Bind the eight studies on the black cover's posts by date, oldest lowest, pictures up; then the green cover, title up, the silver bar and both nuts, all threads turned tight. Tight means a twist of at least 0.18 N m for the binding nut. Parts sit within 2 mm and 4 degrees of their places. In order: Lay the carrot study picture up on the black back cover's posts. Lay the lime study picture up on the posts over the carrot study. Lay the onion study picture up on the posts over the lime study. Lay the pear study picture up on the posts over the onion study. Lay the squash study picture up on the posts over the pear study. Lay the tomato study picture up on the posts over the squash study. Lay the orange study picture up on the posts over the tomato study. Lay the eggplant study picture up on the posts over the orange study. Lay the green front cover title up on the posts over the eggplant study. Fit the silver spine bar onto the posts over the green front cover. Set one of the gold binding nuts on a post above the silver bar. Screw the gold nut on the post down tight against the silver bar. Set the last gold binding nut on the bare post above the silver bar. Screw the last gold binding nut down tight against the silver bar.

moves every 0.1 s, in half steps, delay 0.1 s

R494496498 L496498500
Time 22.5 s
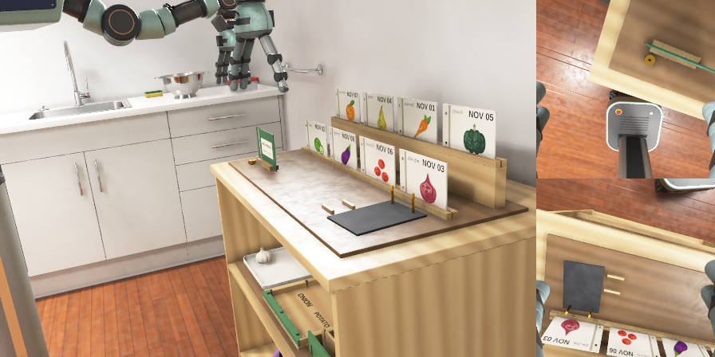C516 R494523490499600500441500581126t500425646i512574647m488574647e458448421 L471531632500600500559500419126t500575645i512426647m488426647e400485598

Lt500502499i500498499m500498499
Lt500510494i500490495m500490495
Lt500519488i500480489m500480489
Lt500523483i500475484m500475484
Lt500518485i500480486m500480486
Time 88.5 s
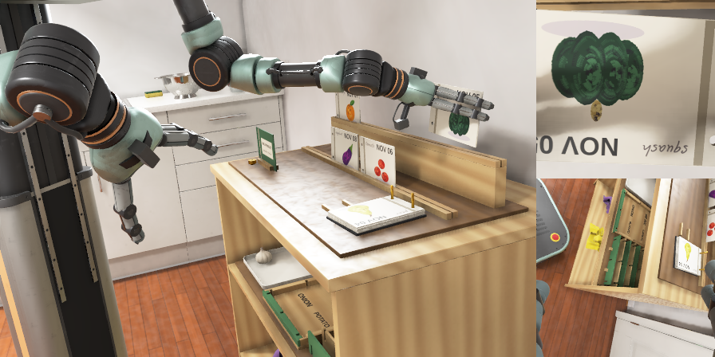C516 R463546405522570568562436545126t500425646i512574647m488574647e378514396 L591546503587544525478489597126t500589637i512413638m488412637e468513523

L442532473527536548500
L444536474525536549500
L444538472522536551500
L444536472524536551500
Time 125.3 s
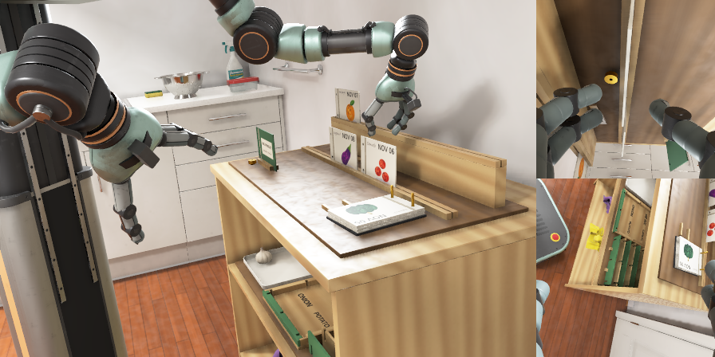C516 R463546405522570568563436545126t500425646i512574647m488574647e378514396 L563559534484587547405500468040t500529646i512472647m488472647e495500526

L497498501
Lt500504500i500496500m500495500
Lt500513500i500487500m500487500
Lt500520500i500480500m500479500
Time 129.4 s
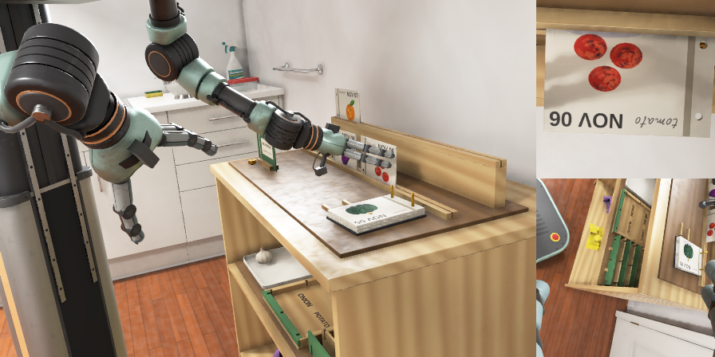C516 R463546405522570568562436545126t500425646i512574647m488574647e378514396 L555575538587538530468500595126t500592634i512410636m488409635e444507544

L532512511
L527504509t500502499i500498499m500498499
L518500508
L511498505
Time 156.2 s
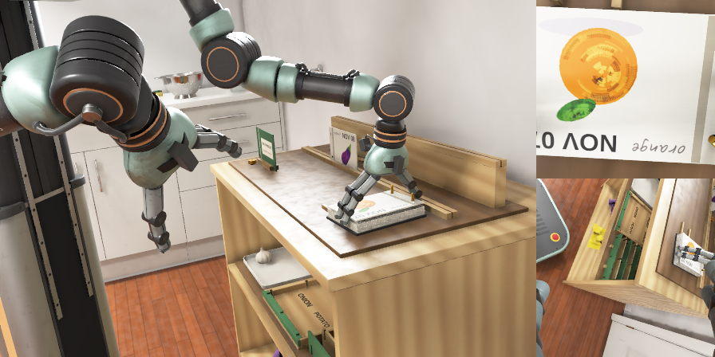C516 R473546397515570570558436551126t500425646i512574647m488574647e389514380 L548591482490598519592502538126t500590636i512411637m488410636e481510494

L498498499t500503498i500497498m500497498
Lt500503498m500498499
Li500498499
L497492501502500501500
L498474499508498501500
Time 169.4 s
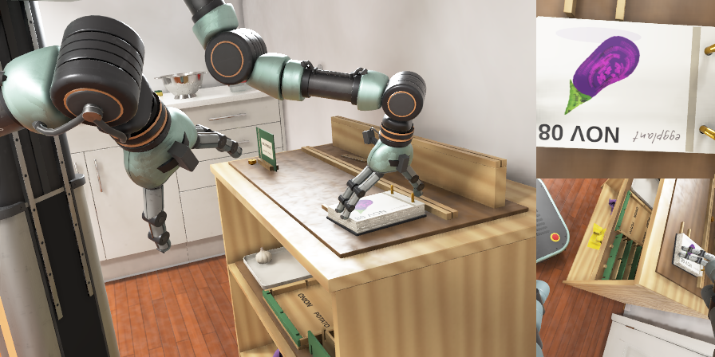C516 R473546397515570570558436551126t500425646i512574647m488574647e389514380 L548584481486594532592500539126t500591635i512413637m488410636e484509488

L499472502t500501499i500496498m500498499
L500486500t500502499i500496498m500498499
Lt500502499m500498499
hold
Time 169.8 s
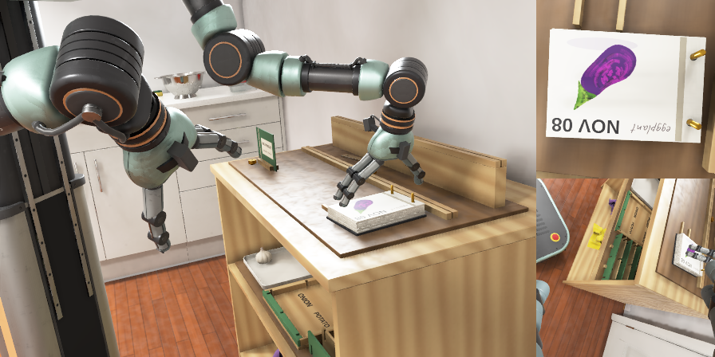C516 R473546397515570570558436551126t500425646i512574647m488574647e389514380 L549580481486593533592500539126t500593634i512409635m488409635e484509488

L497498501501500498500i500499499
L491494511498492488500
L481488525493480475500
L470480541490470461500
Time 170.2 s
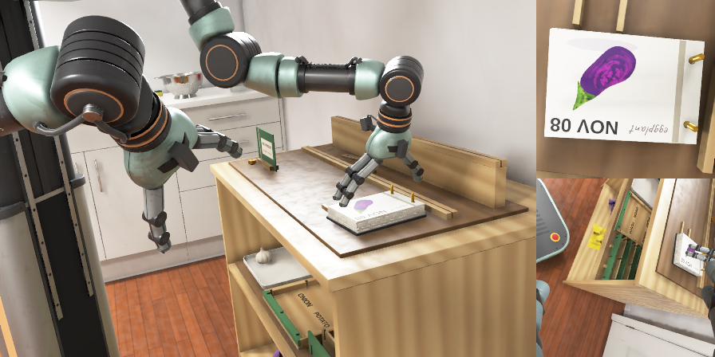C516 R473546397515570570558436551126t500425646i512574647m488574647e389514380 L547579484494595530587491548126t500593633i512408634m488408635e478512492

L462476549489464454500
L457474556489462450500
L456474558488460445500
L456478558487460443500
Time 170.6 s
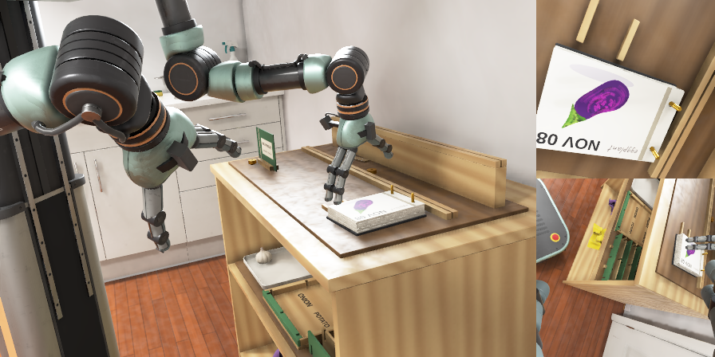C516 R472546397515570570558436551126t500425646i512574647m488574647e389514380 L539575494519595524566469568126t500593633i512408634m488408635e454516509

L457482560485460442500
L453486569485460442500
L450488579485460444500
L443494589486462446500
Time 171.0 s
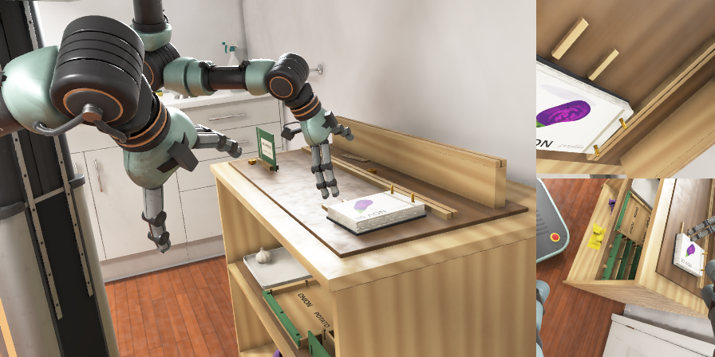C516 R473546397515570570558436551126t500425646i512574647m488574647e389514380 L530571509550583526526457586126t500593633i512408634m488408635e431507528

L441500594487468453500
L437506597489474459500
L437512604491478464500
L434516611492480468500
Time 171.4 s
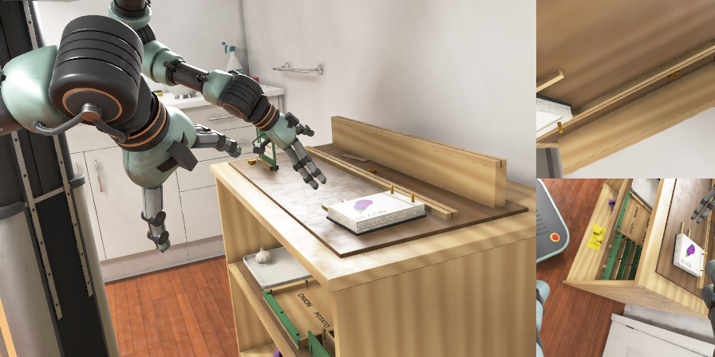C516 R473546397515570570558436551126t500425646i512574647m488574647e389514380 L518572530568566531495461592126t500593633i512408634m488408635e418492544

L434518609490484472500
L432520615489486474500
L433518617489486474500
L435514618489488474500
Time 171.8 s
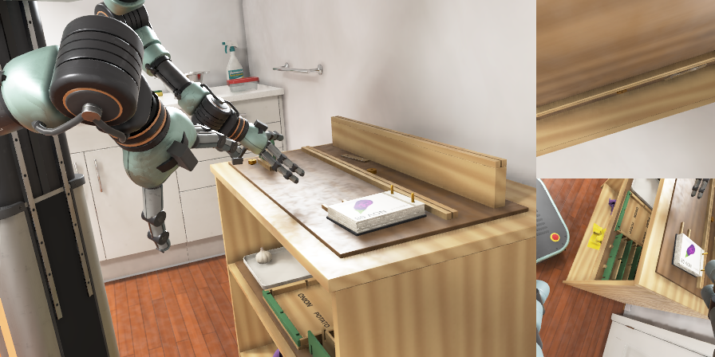C516 R473546397515570570558436551126t500425646i512574647m488574647e389514380 L504576554576555534479470593126t500593633i512408634m488408635e416480554

L438510617489490476500
L440508622489492476500
L450502624487494475500
L460498626486496477500
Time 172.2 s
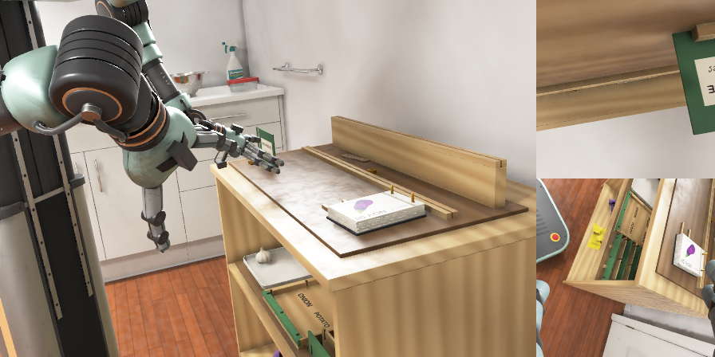C516 R472546397515570570558436551126t500425646i512574647m488574647e389514380 L490578584584543534470484594126t500593633i512408634m488408635e416477557

L473494621485498479500
L479492611484498482500
L484490595487498486500
L488490569491498490500
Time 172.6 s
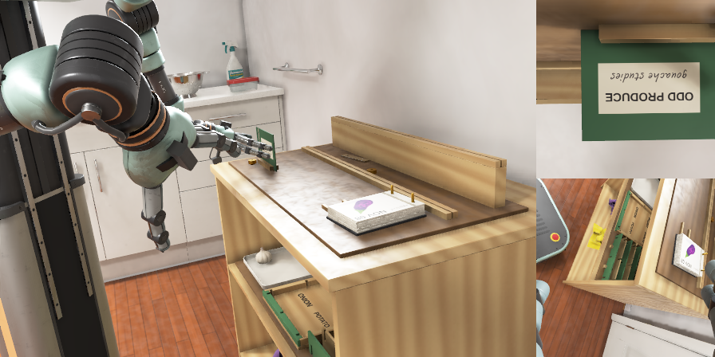C516 R473546397515570570558436551126t500425646i512574647m488574647e389514380 L486576606589535530469498595126t500593633i512408634m488408635e423482557

L493494536494498493500
L497496512
L500498500500498500500
hold
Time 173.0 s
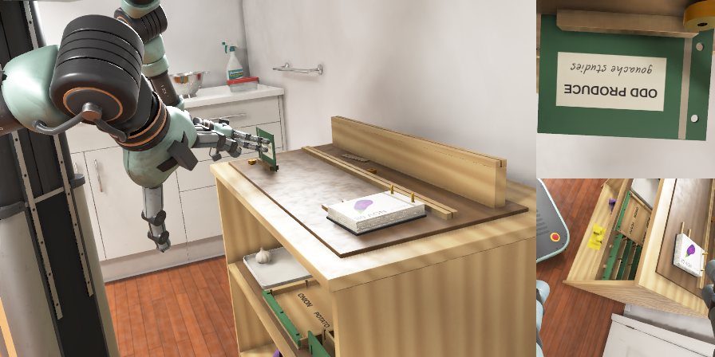C516 R472546397515570570558436551126t500425646i512574647m488574647e389514380 L486576609589535530468500595126t500593633i512408634m488408635e426485556

hold
L498498499
hold
L499498497
hold
L499498497
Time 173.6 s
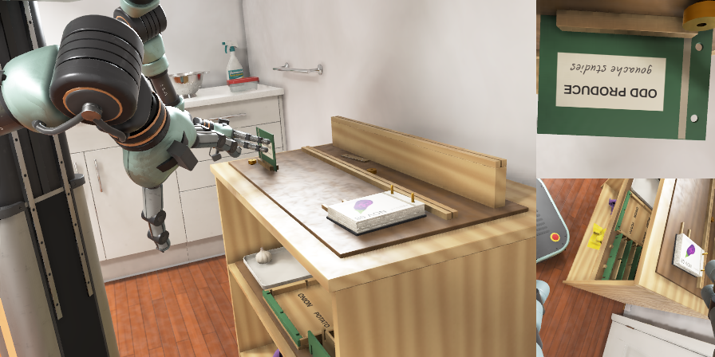C516 R473546397515570570558436551126t500425646i512574647m488574647e389514380 L486576609589535530468500595126t500593633i512408634m488408635e426485556

hold
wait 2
L518504503
L536510508
L541508511
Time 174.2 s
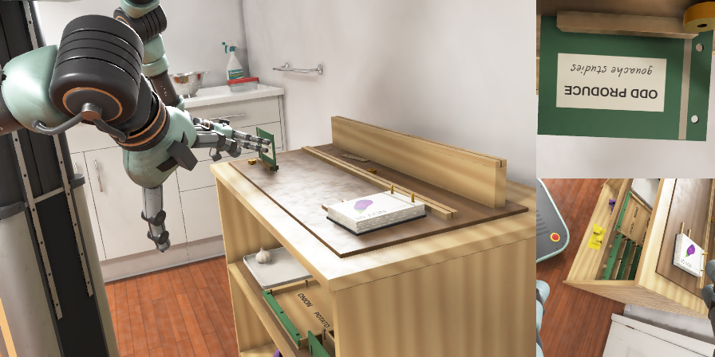C516 R472546397515570570558436551126t500425646i512574647m488574647e389514380 L488576609589534530468500595126t500593633i512408634m488408635e428487555

L535502510
L522498505
hold
hold
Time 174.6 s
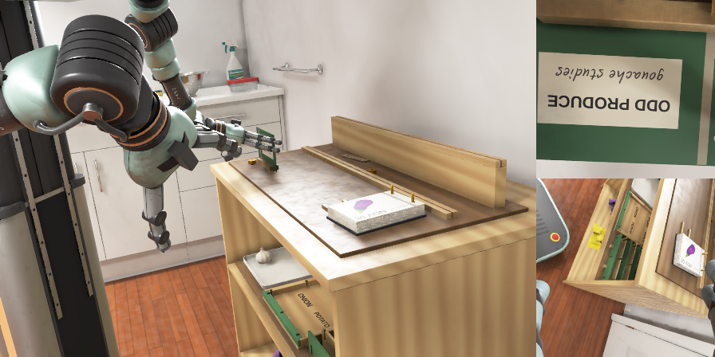C516 R473546397515570570558436551126t500425646i512574647m488574647e389514380 L494577611589535530468500595126t500593633i512408634m488408635e432488555

L496498498t500495503i500504503m500504503
Lt500487509i500512509m500512509
hold
Lt500501499i500500499m500501500
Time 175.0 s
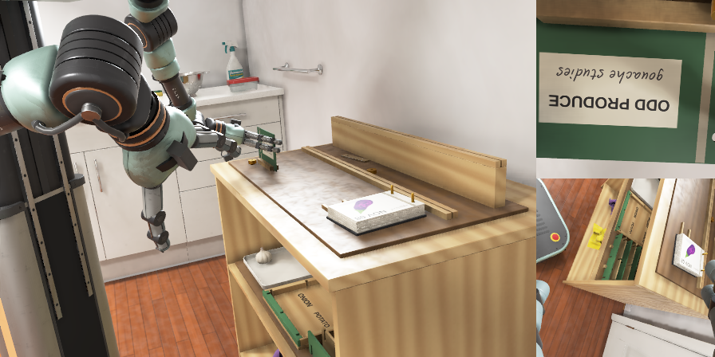C516 R472546397515570570558436551126t500425646i512574647m488574647e389514380 L494577611589535530468500595126t500589636i512412638m488410637e432488555

Lt500498501i500501499m500504501
Lt500494503i500503501m500507503
Lt500490505i500505502m500507503
L494498498t500489506i500507504m500509505
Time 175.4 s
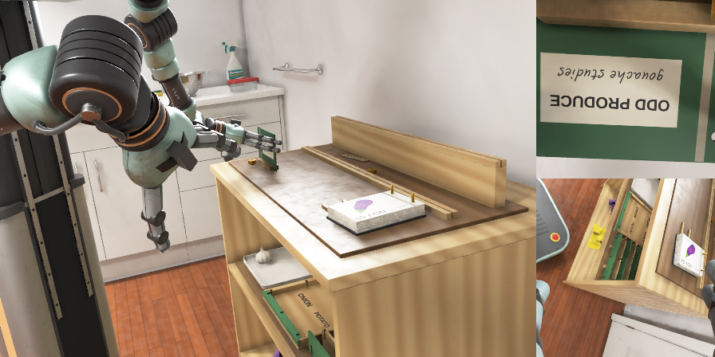C516 R473546397515570570558436551126t500425646i512574647m488574647e389514380 L494577611589535530468500595126t500589636i512412638m488411637e432488555

L491498496
hold
hold
L499498497t500491505
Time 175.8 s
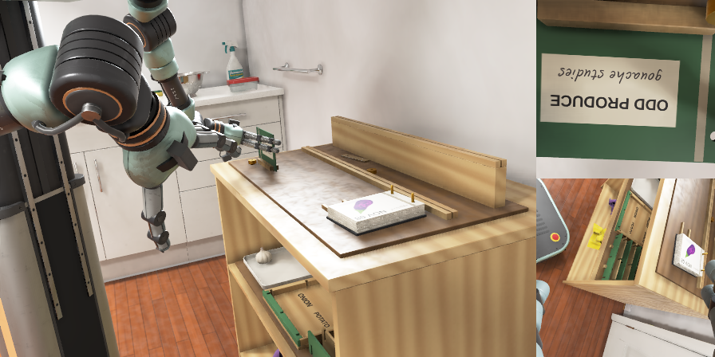C516 R473546397515570570558436551126t500425646i512574647m488574647e389514380 L493577611589535530468500595126t500589637i512413638m488412637e431488555

hold
hold
L498480499
L498462499
L496454498
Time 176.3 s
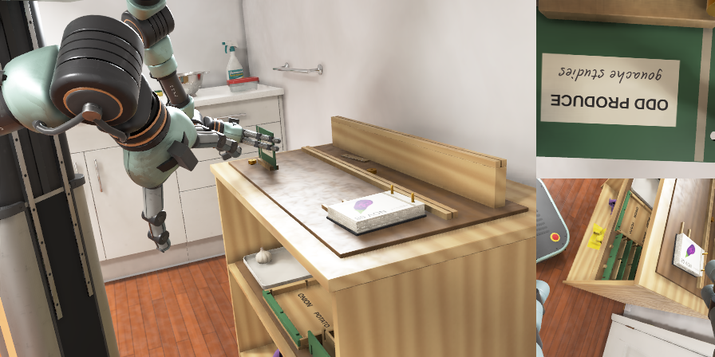C516 R473546397515570570558436551126t500425646i512574647m488574647e389514380 L493573611589535531467500595126t500589637i512413638m488412637e428483558

L493454491
L492460468506500500500
L497472440513498501500
L528490414520496504500
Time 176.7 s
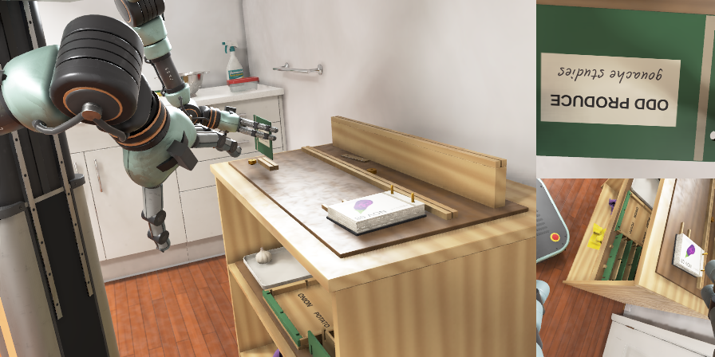C516 R472546397515570570558436551126t500425646i512574647m488574647e389514380 L491566605588534533467496594126t500589637i512413638m488412638e424472564

L561504397525496508500
L577506389522498514500
L576500387518498519500
L569494382516502524500
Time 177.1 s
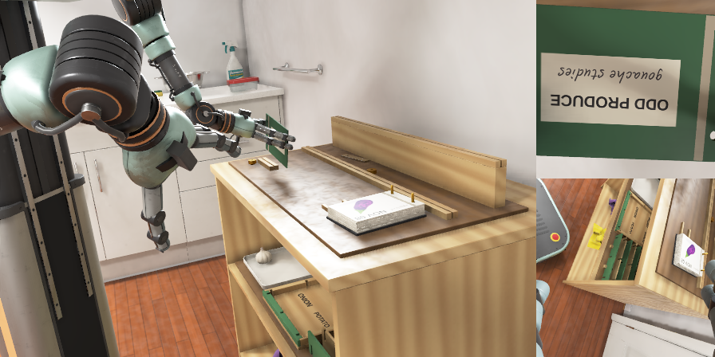C516 R473546397515570570558436551126t500425646i512574647m488574647e389514380 L506567582584536541465478591126t500589637i512413638m488412638e424474563

L561492380514506528500
L553490379513510531500
L548490375509512534500
L543494377509514536500
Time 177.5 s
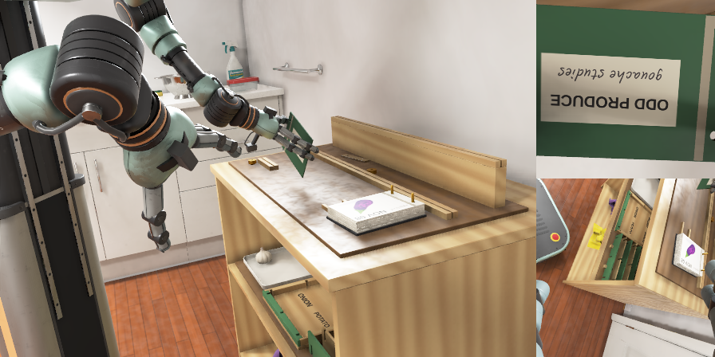C516 R473546397515570570558436551126t500425646i512574647m488574647e389514380 L518566557576551540477464590126t500589637i512413638m488412638e426479560

L542498374508516538500
L539502377507520540500
L541506376507524540500
L544510380506528542500
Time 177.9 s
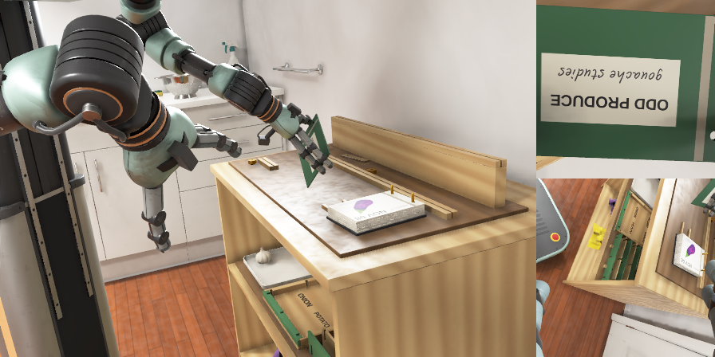C516 R473546397515570570558436551126t500425646i512574647m488574647e389514380 L528567527563571533504455589126t500589637i512413638m488412637e427494547

L549512384507530546500
L548514390511536552500
L547516398513540556500
L542518411513542557500
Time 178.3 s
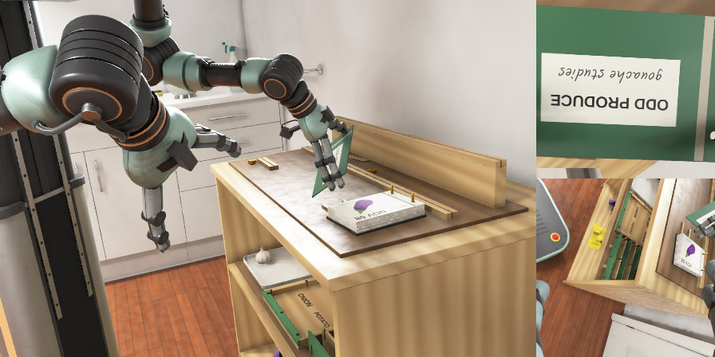C516 R473546397515570570558436551126t500425646i512574647m488574647e389514380 L536571507543586526537456582126t500589637i512413638m488412637e440511525

L538518420510542559500
L534520430510544559500
L532522435511544557500
L530524439510542554500
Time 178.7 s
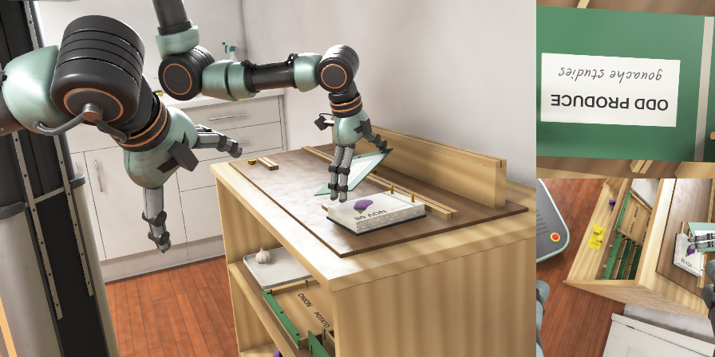C516 R473546397515570570558436551126t500425646i512574647m488574647e389514380 L544576491511596525575475561126t500589637i512413638m488412637e463515504

L528524444509540550500
L520526457507532540500
L510530472506522526500
L503522488505512515500
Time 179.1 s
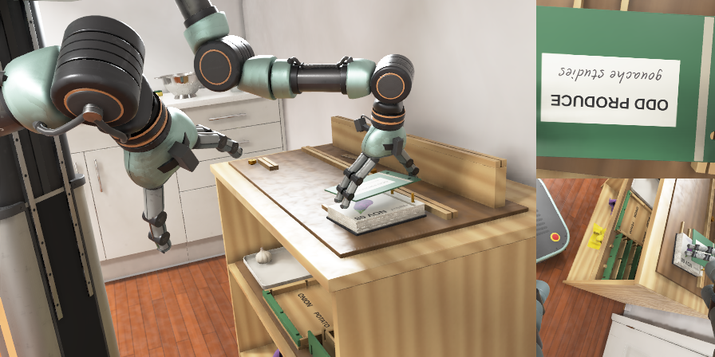C516 R473546397515570570558436551126t500425646i512574647m488574647e389514380 L548582482489595530591498540126t500589637i512413638m488412637e481510490

L499508497
hold
hold
hold
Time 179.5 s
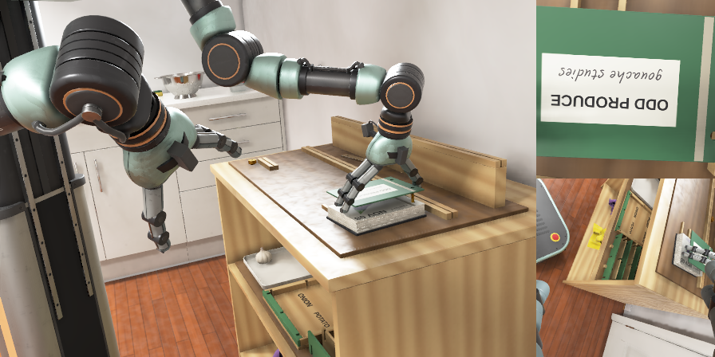C516 R473546397515570570558436551126t500425646i512574647m488574647e388514380 L548583481487594531592500539126t500589637i512413638m488412637e482510489

hold
hold
L499500502
hold
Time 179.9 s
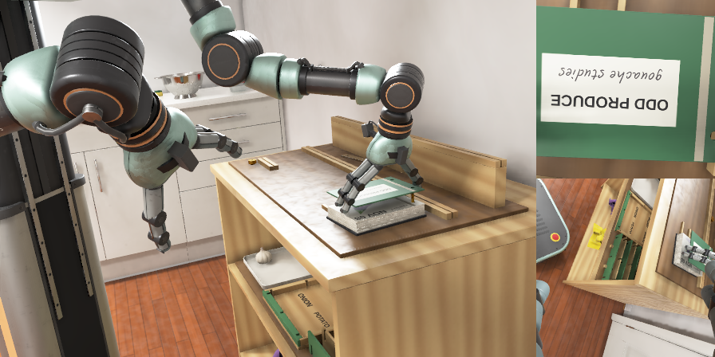C516 R473546397515570570558436551126t500425646i512574647m488574647e389514380 L548584481487594531592500539126t500589637i512413638m488412637e482510489

hold
hold
L497500501
L497504501497500501500
L497506501
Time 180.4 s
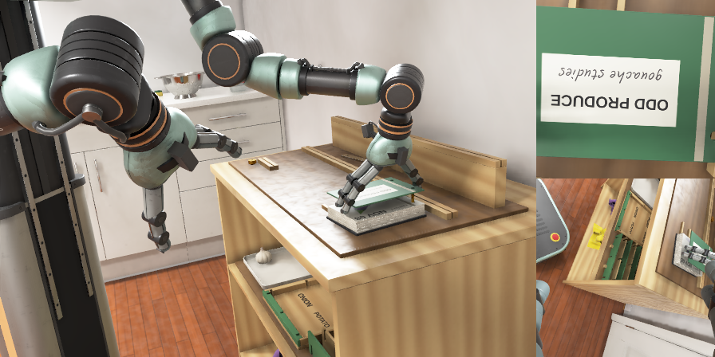C516 R473546397515570570558436551126t500425646i512574647m488574647e389514380 L548584481487594530592500539126t500589637i512413638m488412637e483509489

L497506501
L498508499
L498508499
L498508499
